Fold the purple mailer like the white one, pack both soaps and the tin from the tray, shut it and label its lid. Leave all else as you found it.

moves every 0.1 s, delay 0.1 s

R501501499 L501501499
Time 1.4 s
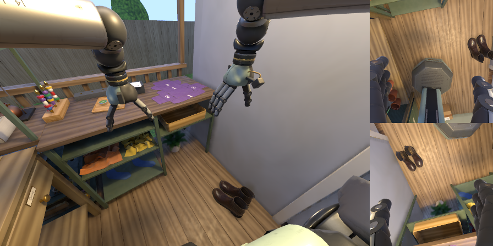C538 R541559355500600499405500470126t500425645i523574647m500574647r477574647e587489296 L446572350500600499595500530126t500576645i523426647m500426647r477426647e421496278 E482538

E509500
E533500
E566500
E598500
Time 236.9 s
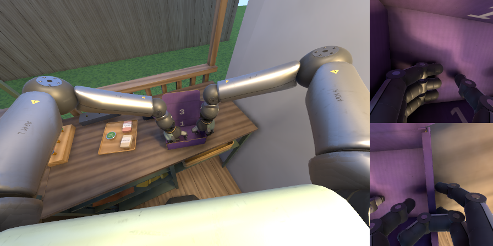C553 R524654352502599515598496519000t500465641i523515647m500478587r477514647e584546331 L487664345520597511596478519023t500548647i523507635m500507634r477506635e412557318 E493553

Rt500502500m500505512
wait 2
R503510499
R503506499m500505512 L499511498
R504503499m500505512 L500507498
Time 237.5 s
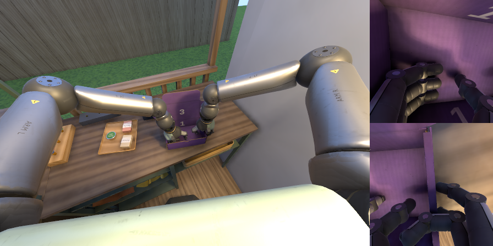C553 R524654352502599515598495519000t500466641i523515647m500480588r477514647e584546330 L487664345520597511596478519023t500548647i523507635m500507634r477506635e412557317 E493553

R504499500r500499500 L501501498499501505500
R505495500500500501500m500504511 L502492498
R504490499500500503500m500502509 L503482498t500499497r500503498
R503483498499500505500m500498504 L504468497t500501496
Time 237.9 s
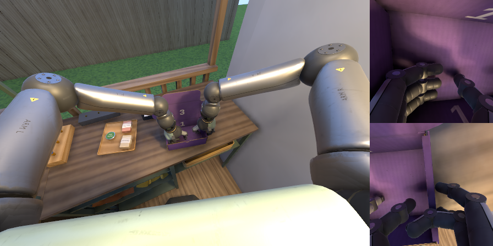C553 R525651351501599514598496519000t500466641i523515647m500483598r477514647e585544328 L487661343517598510596481519021t500546647i523507635m500507634r477504637e413555316 E493553

R501477497499499507500t500495502m500495501r500501500 L502458495t500502497r500503498
R500474498499498508500t500492503m500495498 L501453496t500502499
R500475499498499508500t500491503m500497497 L501456497t500501501
R499485500498499506500t500492503 L501474498t500501501
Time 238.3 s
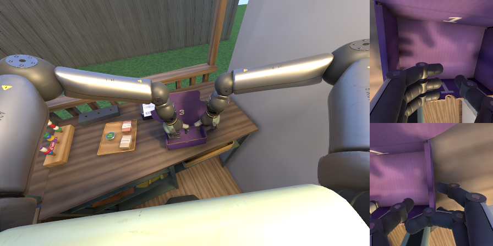C553 R525641351490599513598507521000t500462643i523515647m500479600r477514647e595540324 L488643342516598511597482518022t500547644i523507635m500507634r477507635e412545316 E493553

R499496500 L500492499
R499501500500500500500t500496501m500500499
hold
R502500498 L496502499
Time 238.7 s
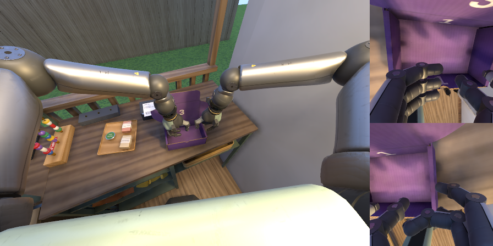C553 R525638351487598511597511521005t500455645i523515647m500478598r477514647e599539321 L488638342516598510597483519023t500548645i523507635m500507634r477507635e411540315 E493553

R520492498498499501500 L481504499499500500500e485495494
R539484498496499503500 L465507499497500499500e473497489
R546481498495499503500 L460508499497500499500
R544482498496500503500e533493469 L464510499497499499500
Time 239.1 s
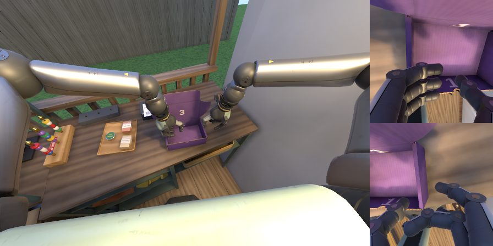C553 R536633350484598507597514521006t500455645i523515647m500479598r477514647e607538315 L478640342516598507597483519023t500548645i523507635m500507634r477507635e405540312 E493553

R533485501497506502500 L475514500
R521488504497512501500 L486516500
R512492506497516500500 L495511500
R508493507498518500500
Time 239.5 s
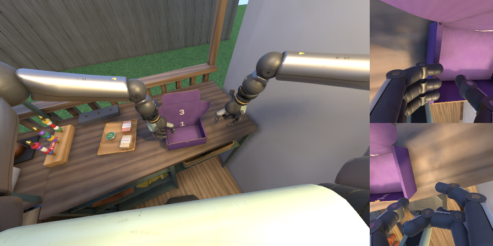C553 R549626352481598505598518509006t500455645i523515647m500479598r477514647e618537305 L469645342517598505596482520023t500548645i523507635m500507634r477507635e397543309 E493553

R506493506499518500500
R507492506499518500500
R507492506499518500500
R506492506499518500500
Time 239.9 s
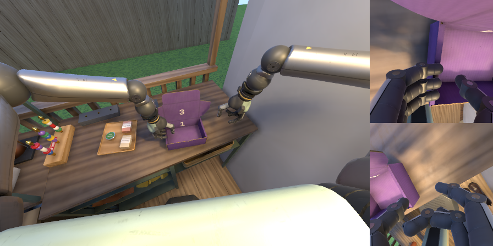C553 R552623355483598507597518481006t500455645i523515647m500479598r477514647e619537303 L469645342517598505596482520023t500548645i523507635m500507634r477507635e397543309 E493553

R506493507499518500500 L499501499
R506493507499518501500
R507492506499519501500e499494499
R507492505499518500500e498493500
